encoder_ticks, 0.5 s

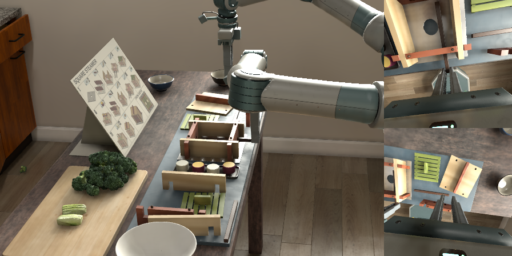R joints 115 42 -108 91 -72 89 45, 645 -286 164, 0 0 -100, 0 -100 0, 22. L joints 99 13 -99 105 98 -81 -89, 521 -30 41, -1 0 -100, 0 -100 0, 10. Torso joints 619. Base. Camera 303 1793 976, 20 -88 -44, -98 -20 -5
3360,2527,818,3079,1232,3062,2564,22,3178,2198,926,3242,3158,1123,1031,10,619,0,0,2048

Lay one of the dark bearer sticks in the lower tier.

3360,2527,818,3079,1232,3062,2564,22,3176,2197,926,3225,3154,1121,1016,0,619,0,0,2048
